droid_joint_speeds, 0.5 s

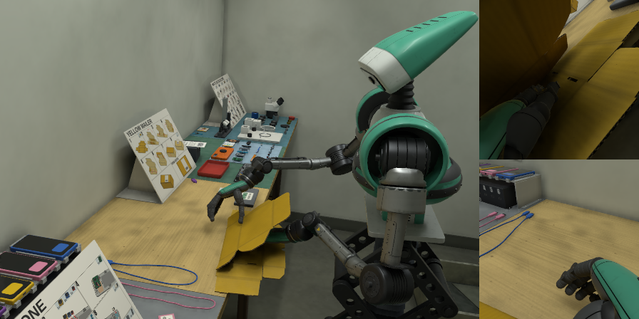R joints 27 36 -41 102 49 -46 37, 496 -44 862, -8 55 -83, 98 20 4, 78, tips 17 0 124, 21 93 126, 4 92 125, -12 92 122, -27 92 108. L joints 0 20 -55 111 -34 -58 57, 357 -23 762, 26 -5 -96, -94 20 -27, 30, tips 55 -104 74, 27 -143 97, 4 -154 101, -17 -144 98, -40 -123 85. Torso joints 298. Base. Camera 204 1251 1540, 18 -92 -33, -97 -22 6

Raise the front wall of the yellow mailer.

[0.14, -0.10, 0.11, -0.56, 1.18, 0.22, -0.92, 0.20, -0.005, 0.004, 0.001, 0.000, 0.000, 0.000, 0.000, 0.000, 0.000, 0.000, 0.000, 0.000, 0.000, 0.000, 0.000, 0.00, 0.00, 0.00, 0.00, 0.00, 0.00, 0.00, 0.85, 0.000, 0.000, 0.000, -0.001, 0.002, 0.001, 0.001, 0.003, 0.002, 0.000, 0.000, 0.000, 0.000, 0.000, 0.000, 0.000, 0.000, 0.000, 0.000]
